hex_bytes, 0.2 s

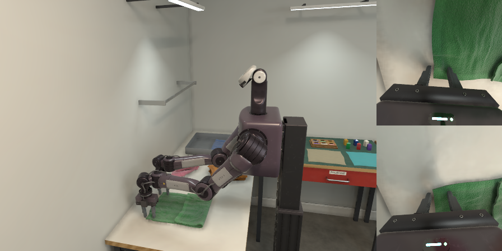R -181 896 1463, 7 100 -2, 96 -7 -26, 40. L -239 897 1245, 7 100 -2, 96 -7 -26, 40. Base. Camera 1713, -1 31 95, 100 4 0

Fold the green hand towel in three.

7FF80780B800800800A267F97F8819800800800A37800800800
